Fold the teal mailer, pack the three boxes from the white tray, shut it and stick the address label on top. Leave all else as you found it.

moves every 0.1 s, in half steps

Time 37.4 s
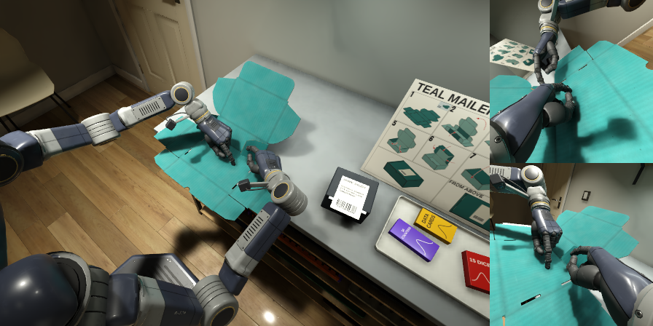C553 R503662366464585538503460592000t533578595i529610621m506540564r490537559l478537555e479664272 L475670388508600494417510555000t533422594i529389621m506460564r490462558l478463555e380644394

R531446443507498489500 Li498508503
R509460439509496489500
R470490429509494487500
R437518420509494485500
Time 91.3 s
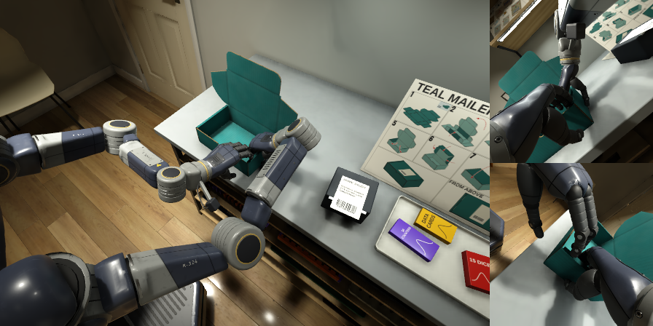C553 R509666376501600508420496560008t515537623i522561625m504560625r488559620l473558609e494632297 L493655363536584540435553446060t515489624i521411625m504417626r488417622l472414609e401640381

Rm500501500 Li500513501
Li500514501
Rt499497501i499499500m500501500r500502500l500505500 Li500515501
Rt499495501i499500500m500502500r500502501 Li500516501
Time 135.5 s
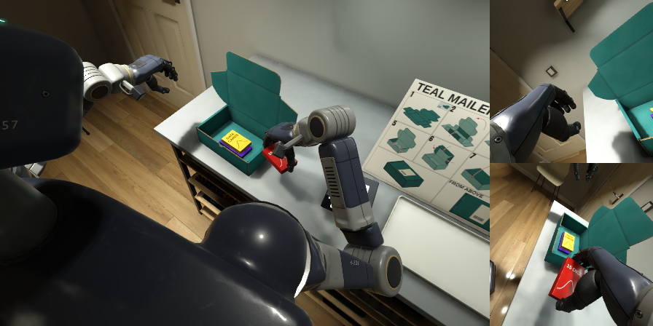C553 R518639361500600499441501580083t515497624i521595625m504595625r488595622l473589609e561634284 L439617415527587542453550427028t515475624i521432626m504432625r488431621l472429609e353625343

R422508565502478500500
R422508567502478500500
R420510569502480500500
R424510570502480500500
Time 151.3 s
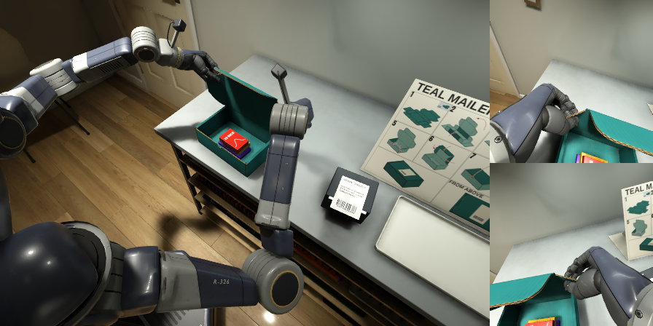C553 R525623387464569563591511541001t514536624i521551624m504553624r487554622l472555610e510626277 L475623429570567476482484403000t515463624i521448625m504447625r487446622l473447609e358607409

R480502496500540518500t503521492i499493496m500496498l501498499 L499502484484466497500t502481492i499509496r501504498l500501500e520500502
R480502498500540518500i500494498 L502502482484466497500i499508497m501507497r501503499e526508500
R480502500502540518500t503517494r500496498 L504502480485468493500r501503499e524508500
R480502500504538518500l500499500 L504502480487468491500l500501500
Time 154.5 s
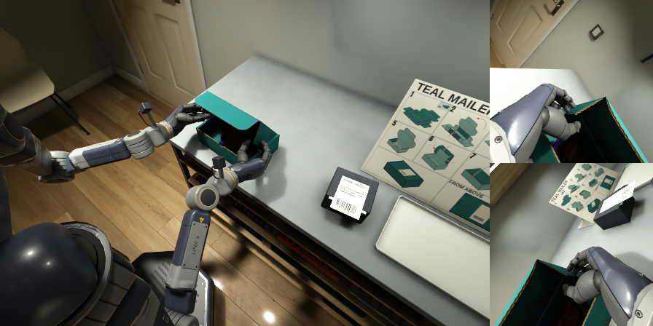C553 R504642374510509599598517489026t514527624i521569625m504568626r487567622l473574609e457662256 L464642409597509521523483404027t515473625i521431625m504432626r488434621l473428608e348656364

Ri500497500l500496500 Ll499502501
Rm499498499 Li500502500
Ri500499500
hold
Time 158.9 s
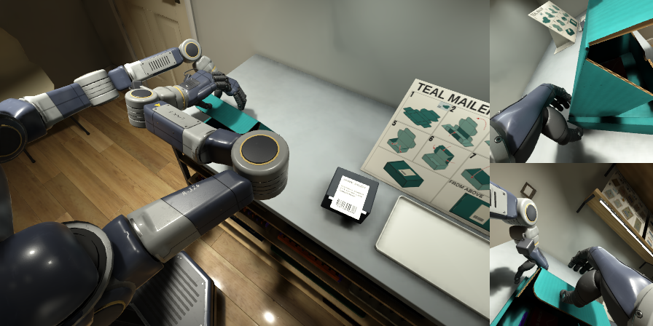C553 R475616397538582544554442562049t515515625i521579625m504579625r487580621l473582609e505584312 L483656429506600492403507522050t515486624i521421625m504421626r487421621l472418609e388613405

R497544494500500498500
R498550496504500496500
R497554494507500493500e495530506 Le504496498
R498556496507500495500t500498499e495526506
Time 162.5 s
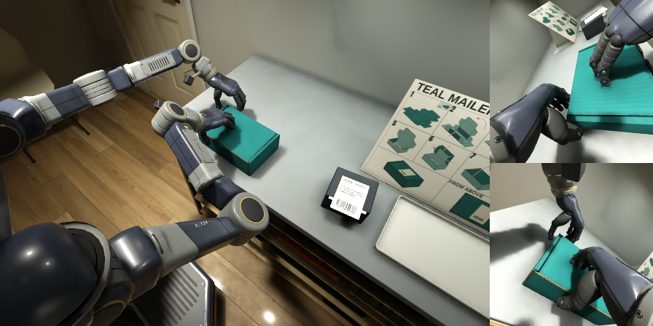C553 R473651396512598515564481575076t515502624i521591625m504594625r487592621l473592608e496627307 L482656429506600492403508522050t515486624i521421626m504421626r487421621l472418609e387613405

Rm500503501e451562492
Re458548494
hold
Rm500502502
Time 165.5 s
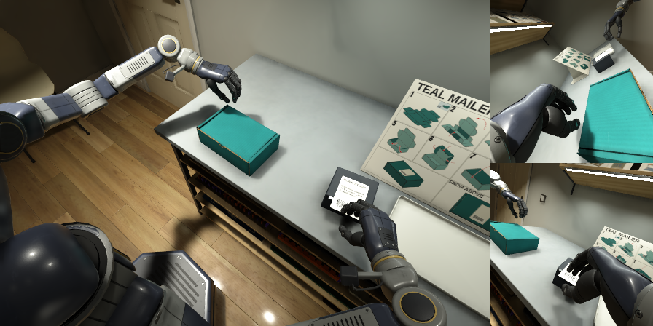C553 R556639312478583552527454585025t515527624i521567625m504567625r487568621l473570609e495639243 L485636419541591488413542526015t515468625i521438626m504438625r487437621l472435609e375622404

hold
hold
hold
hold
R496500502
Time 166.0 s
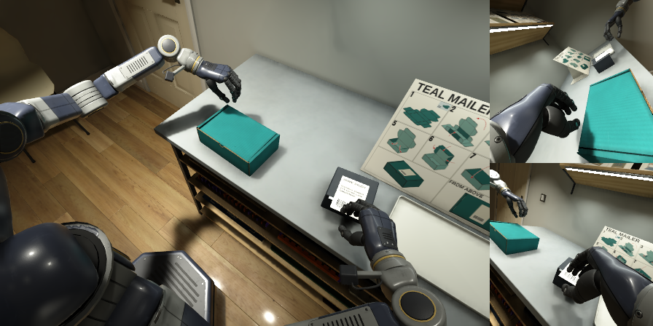C553 R556639312478583551528455585025t515527624i521567625m504567625r487568621l473570609e495639243 L485636420541591488413542526015t515468625i521438626m504438625r487437621l472435609e375622404

hold
hold
hold
R500512502519506492500
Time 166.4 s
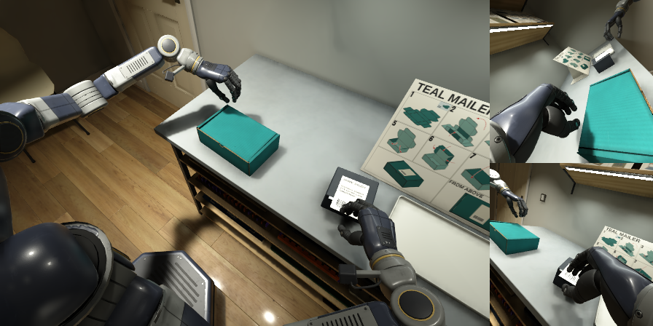C553 R556640312479582553527453584025t515527624i521567625m504567625r487568621l473570609e495640243 L485636420541591488413542526015t515468625i521438626m504438625r487437621l472435609e375622404

R501528506536514483500
R503536508542518482500
R503534510544516482500
R503534512544516480500
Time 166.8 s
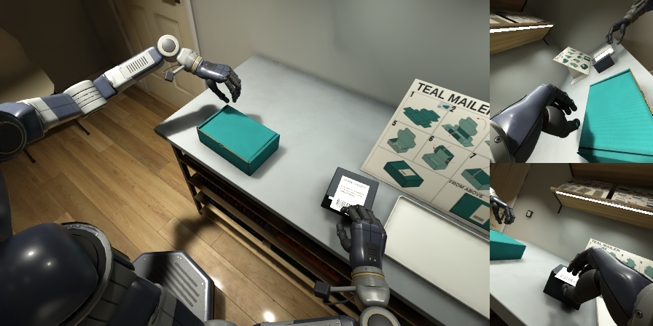C553 R558647315498562578528425561025t515527624i521567625m504567625r487568621l473570609e483651249 L485636420541591488413542526015t515468625i521438626m504438625r487437621l472435609e375622404

R505534514542516482500
R512528525527512488500
R517520534513506493500t500505500i500497500m500496500r500496500l500496500
R513510529i500496500m500495500l500495500
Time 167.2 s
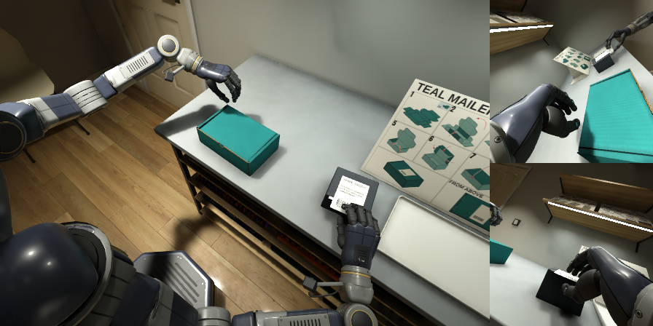C553 R561652321508548587525414545024t515527624i521566625m504567625r487567621l473569609e478655256 L485636420541591488413542526015t515468625i521438626m504438625r487437621l472435609e375622404

R509502517t500505500i500496500m500495500r500495500l500495500
R503498508t500504500i500496500m500495500r500495500l500495500
Rt499504500i500496500m500495500r500495500l500495500
Rt499504500i500496500m500495500r500495500l500495500
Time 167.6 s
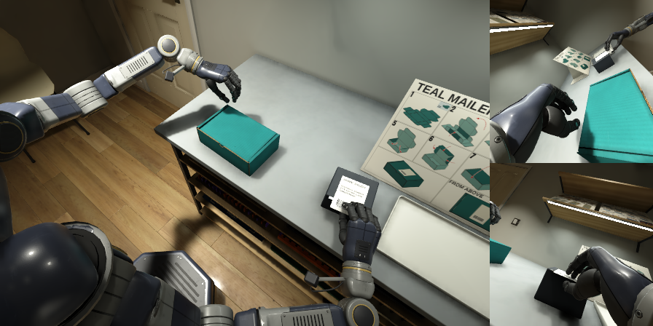C553 R563652323508548588525414544011t515534624i521560625m504560626r487560622l473562609e480655256 L485636420541591488413543526015t515468625i521438626m504438625r487437621l472435609e375622404

Rt500504500i500496500m500494500r500495500l500495500
Rt500504500i500496500m500500499r500501500l500495500
Rt500504500i500495500r500501500l500495500
Rt500505500i500495500l500495500
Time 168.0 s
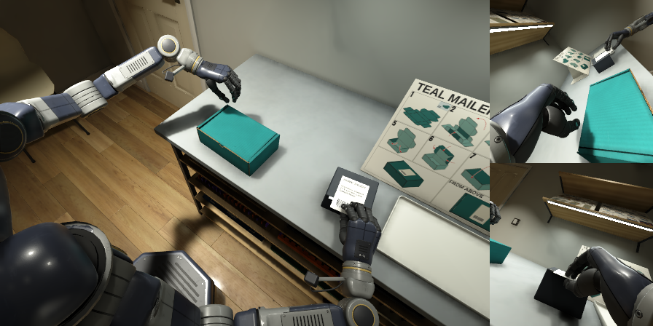C553 R563652323508548588525414545005t515538625i521556625m504559625r487560622l473556609e480655256 L485636420541591488413543526015t515468625i521438626m504438625r487437621l472435609e375622404

R498496498t500505500i500495500
R496482498496500502500t500503499i500498499m500499500r500498499l500499500
R496464498492498505500t501509496i500495497m500497499e510490483
R498438498481492510500t502514494i500492496m500496499r501497499
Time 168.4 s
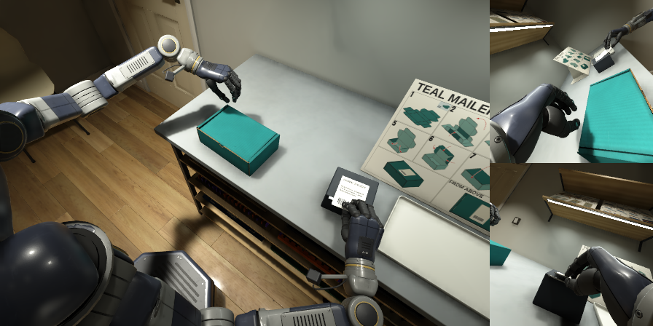C553 R562647323505552585527417549000t515542623i521553625m504558625r487559621l473554609e480654255 L485636420541591488413542526015t515468625i521438626m504438625r487437621l472435609e375621404

R500416496469486513500t503515494
R500410498462484517500t502510496m500497499
R498412504462486519500t501506498i499495498m500498499
R487420515464490517500
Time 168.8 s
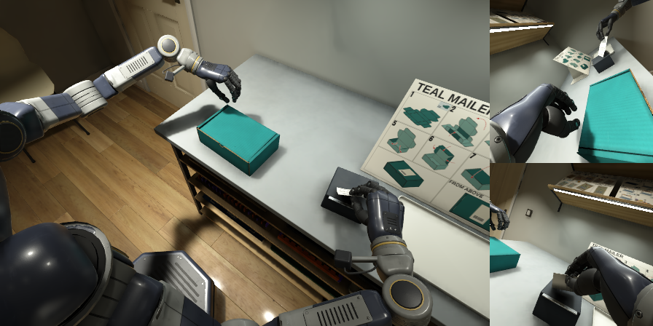C553 R562629323489573567530438572000t515543623i521553625m504557625r488557621l473554610e494642248 L485636419541591488413542526015t515468625i521438626m504438625r487437621l472435609e375621404

R469432531469496515500e549446486
R447456554481510514500i499494498m500497499e515484493
R427478572491522513500e484520505
R419490579497526512500t502508497e475532512
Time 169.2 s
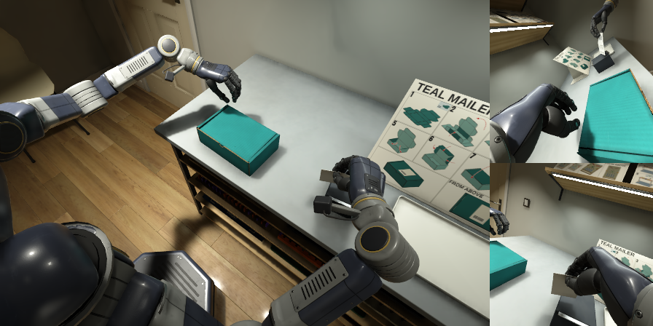C553 R549622335486580558542452577000t515543623i521553625m504557625r488557621l473554610e498638247 L485636420541591488413542526015t515468625i521438626m504438625r487437621l472435609e375622404

R417494581497526510500t502510496i500493497e480526518
R417496581497526510500t503511496i500492497e488520525
R419496581499524508500t503512495m500497498
R421502579510520501500i499491497m500496498l500499500
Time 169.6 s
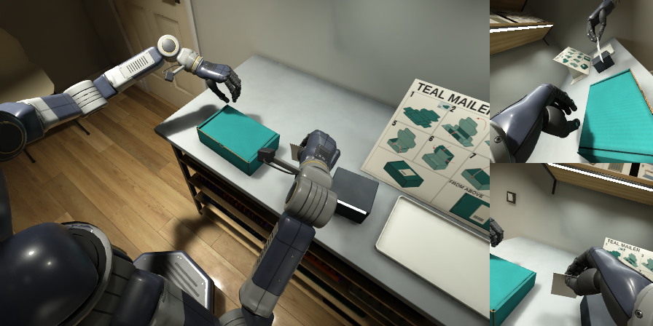C553 R532621353493580559559455568000t515543623i521553625m504557624r488557621l473554610e495643252 L485636420541591488413542526015t515468625i521438626m504438625r487437621l472435609e375622404

R419506579518514496500
R417508577523512492500t502509497i499492497m501497499
R419510575525512492500t502507497i500494497m501498499
R419512577525512492500t502508497i500493497
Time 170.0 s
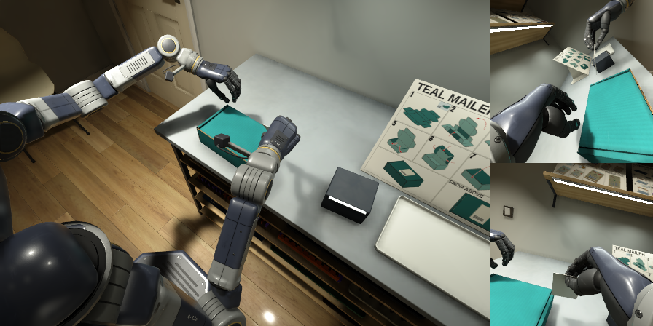C553 R515623371502569573562442553000t515543623i521553625m504556624r488557621l473553610e482654262 L485636420541591488413542526015t515468625i521438626m504438625r487437621l472435609e375622404

R421512577523512492500
R421514577523512492500t502510497m500497499
R423514576523512490500t502511496i499492497
R423514572521510490500t502512495m500496498e455510536
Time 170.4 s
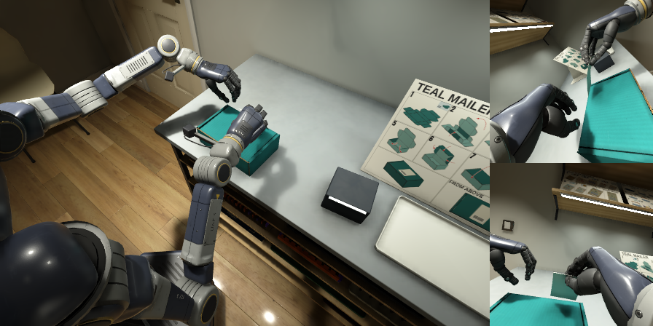C553 R500625387512557581562432539000t515543623i522553625m504557624r488557621l473553610e467660272 L485636420541591488413543526015t515468625i521438626m504438625r487437621l472435609e375622404

R426512568521510492500i499491496e471504536
R450506544514506495500e484502527
R480500516
R500498500502502498500t502510497i499492497
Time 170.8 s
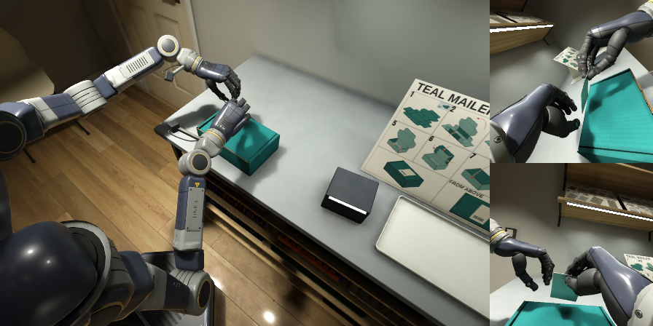C553 R489627398517548586561426529000t515543623i522553625m504556624r488557621l473553610e463661277 L484636420541590488413543526015t515468625i521438626m504438625r487437621l472435609e375622404

Rt501506498i499494498m500497499
hold
Rt502507498
Rm500498499
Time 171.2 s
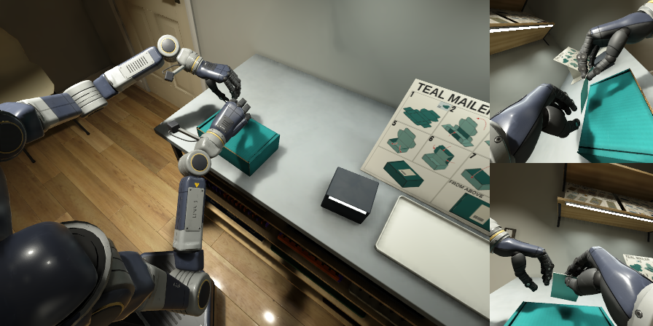C553 R489627397518548586560426529000t515543623i521553625m504556624r488557621l473553610e463661277 L484636420541590488413543526015t515468625i521438626m504438625r487437621l472435609e375622404

R502498496
R503496494
hold
hold
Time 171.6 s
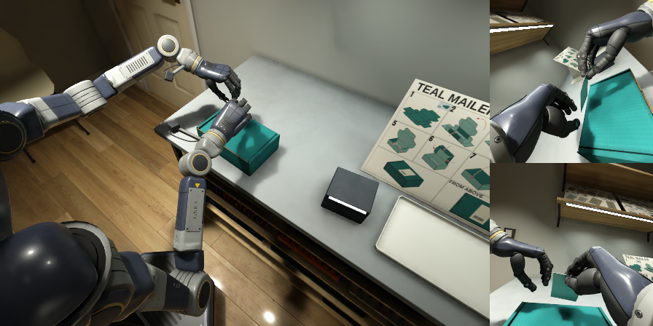C553 R490626397518548586560426529000t515543624i521553625m504556624r488557621l473553610e463661277 L484636420541590488413543526015t515468625i521438626m504438625r487437621l472435609e375622404

R495520490506500497500 L522504478
R488540481511502491500 L544510458
R484546478509500493500t502508497i499492497m500496498 L553512446e537498495
R484540480i499493497 L553512450e535496495
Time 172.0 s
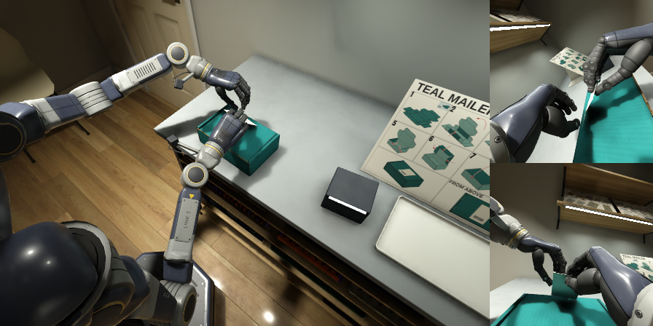C553 R488634394520542588557422525000t515543624i521553625m504556624r488557621l473553610e455663271 L494638411541591488413542526015t515468625i521438626m504438625r487437621l472435609e380622403

R485536483 L546518456
R487534485m500497499 L535524465
R489530487 L520528478500500500500
R491528489 L505530488
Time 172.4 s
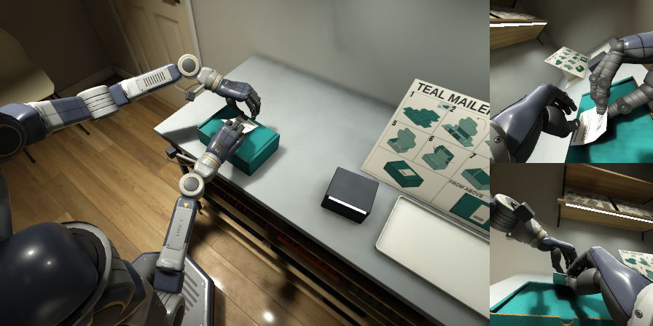C553 R485641391520542588557422524000t515543624i521553625m504556624r488557621l473553610e448664266 L500644405540591488413542526015t515468625i521438626m504438625r487437621l472435609e385623401

R493518493 L499532494
Rt501506498i500495498m500498499 L496530496
Rt501502499i500498499m500499499 L498518498
Rt500499500i500501500m500501500r500501500l500501500 Lt499504501
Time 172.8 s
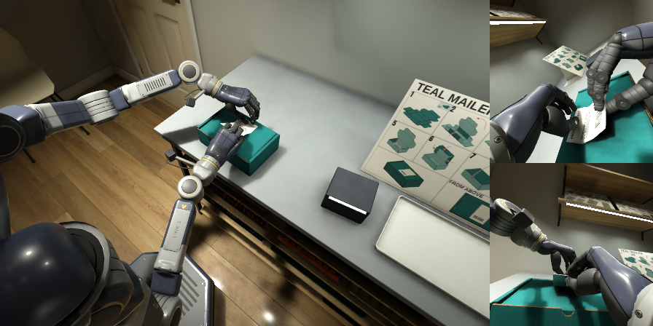C553 R484643390520542588557422524000t515542624i521553625m504557624r488557621l473553610e447664265 L500648405541590488413543526011t516464623i521438626m504438625r487437621l472435609e385626399

Rt501498500i500503500m500502500r500503500l500503500 Lt499506501
Rt501497500i500504500m500503500r500504500l500504500 Lt498507501
Rt501496500i500505500m500504500r500505500l500505500 Lt498508502
Rt501490500i500507500m500505500r500505500l500509500 Lt498509502
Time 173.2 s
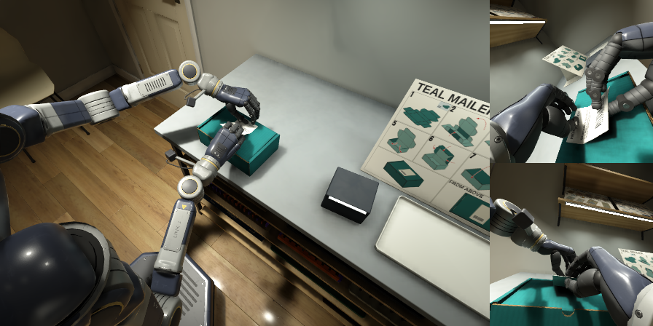C553 R485643390520542588557422524004t514539624i521557625m504560624r488561621l473557609e447664265 L500648405541590488413543526011t516464623i521438626m504438625r487437621l472435609e385626399

Rt501488501i500506501m500503501r500502501l499509500 Lt498510502
Rt501489501l500507500 Lt498510502
Rt502492501 Lt498511502
Rr499500500
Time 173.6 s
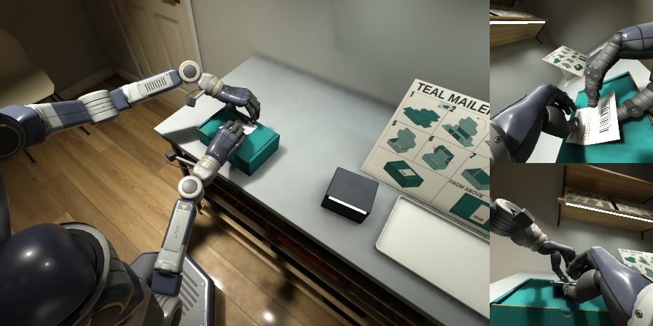C553 R485643390520542588557422524021t514527624i521563626m504563625r488563622l473566609e447664265 L500648405541590488413543526013t516466623i521438626m504438625r487437621l472435609e385626399

Rt503498500m500501500 Lt498511502
Lt498511503
Rt503501500 Lt498512503
R498498498498500500500
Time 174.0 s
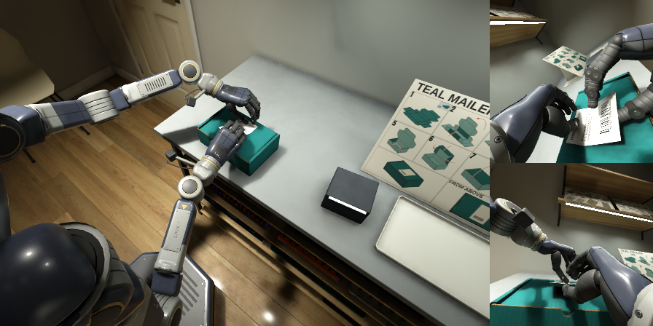C553 R485643390520542588557422524022t514526624i521563626m504564625r487563622l473566609e447664265 L500647405541590488413543526014t515467624i521438626m504438625r487437621l472435609e385626399

R489498487492500497500t503502500 Lt498512502
R480496476486498495500t502502500 Lt497513502
R473494469483498492500t502503500
R477500466479498490500t499503500 Lt496513502
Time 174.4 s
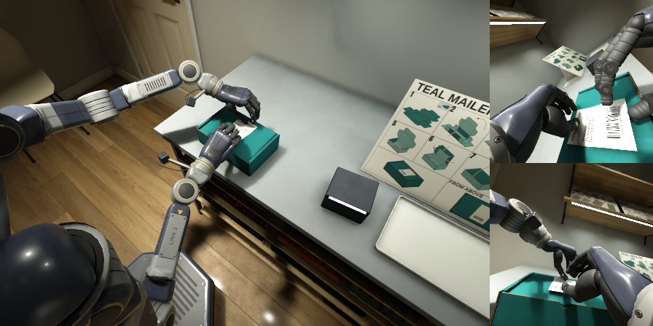C553 R480643385521551583553422534019t517529624i521563626m504564625r487563622l473566609e444664262 L500647405541590488413543526014t515467624i521438626m504438625r487437621l472435609e385626399

R480506456473496490500 Lt496514502
R485510442467496487500
R489516439461496483500t499500500
R495524441460494480500 Lt496515502
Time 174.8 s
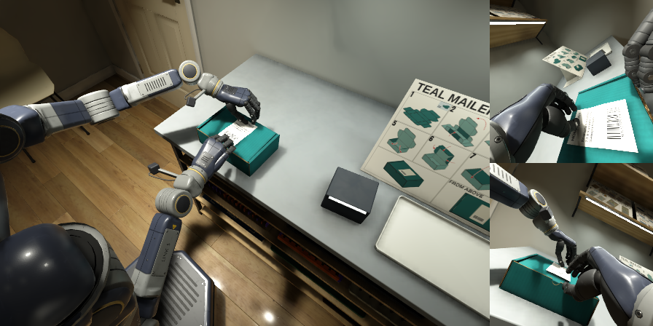C553 R478646372526568569544428554018t515530624i521563626m504564625r487564622l473566609e436662255 L500647404541590488413543526014t515467624i521438626m504438625r487437621l472435609e385626399

R510536455459494482500
R527546468461496485500 L498514500
R533542487471496487500 L487514489t497515502
R530532503481498492500 L474514474
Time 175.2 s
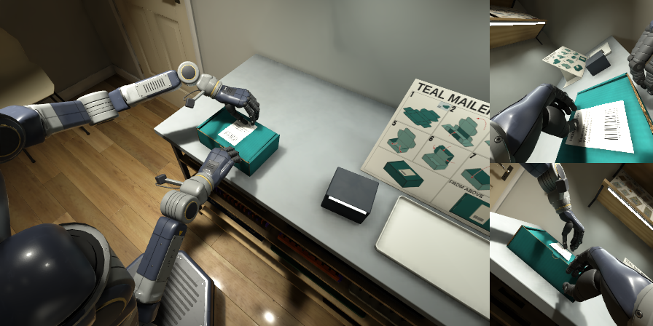C553 R483655367531580552535440572018t515530624i521563626m504564625r487563622l473566609e435662253 L499647403541590488413543526014t511467624i521438626m504438625r487437621l472435609e384627399

R516518503490500495500 L467512465t500516502e462516499
R504504500 L463512461t503517503
L465512459t505517503
L467512459t506516503
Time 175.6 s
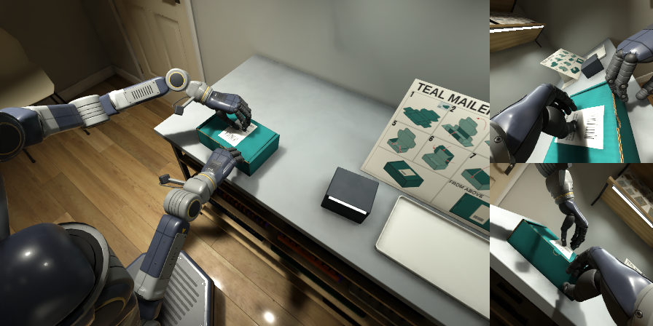C553 R484656367533580550534441573018t515530624i521563626m504563625r487563622l473566609e436662255 L493647397542590489414543526016t509469624i521438626m504438625r487437621l472435609e376630399

L467514459t508515502
R500500498 L469510461t509514502
R493480487 L478486474t509513502e484496505
R488452475t500497500i500503500m500504501r500504500l499503500 L489456489t508516501i500496499m500496500r500496500l500497500e495476516
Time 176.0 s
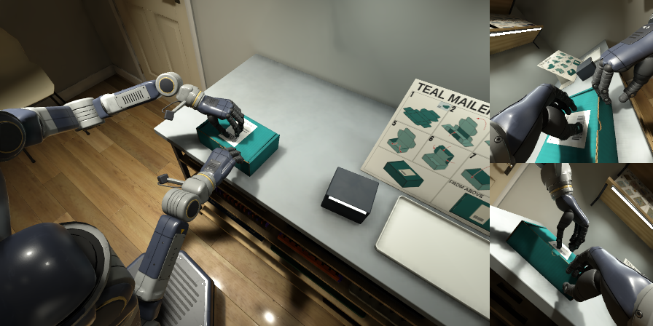C553 R484655366533581549534441573018t515530624i521563626m504564625r487563622l473566609e436662254 L487646390541591489413542526025t516478626i521438626m504438625r487437621l472435609e371632398

R513436467493498505500t500489500i500511500m500511500r500511500l500510500 L482438502t503515499i500488500m500488500r500489500l500489500e492472517
R547434464487498513500l500510500 L463440513t497501498r500489500e479478514
R567436466484496517500 L444452525t496495499l500492500e461488509
R573438468483496515500 L429466534t496492499e448496501
